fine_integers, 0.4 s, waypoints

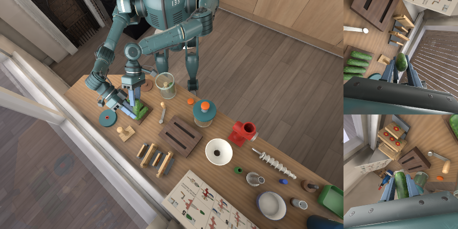R 673 -110 241, 43 62 -66, -76 -14 -63, 29. L 631 -96 282, 68 -11 -72, 70 -19 69, 33. Base. Camera 906 170 885, -33 -15 -93, -7 99 -14
67272,-11022,24082,-19000,12703,-129,2870,63113,-9604,28214,19617,15427,6767,3284,0,0,0

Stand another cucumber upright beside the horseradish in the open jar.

67258,-11031,24072,-18996,12703,-125,2495,63134,-9591,28215,19607,15433,6764,2723,21,-2,-2
